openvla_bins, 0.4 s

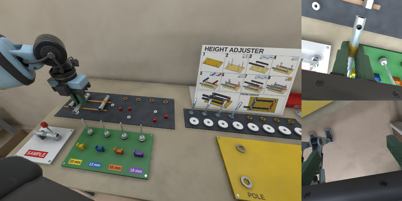R 533 149 51, 0 73 68, 95 21 -23, 110. L -276 12 467, 0 73 69, 99 9 -9, 12. Base. Head 18 43. Camera 1242, 0 -74 -68

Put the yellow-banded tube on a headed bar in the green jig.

128 128 128 128 128 128 255 142 167 70 128 128 128 0 128 128 128 128 128
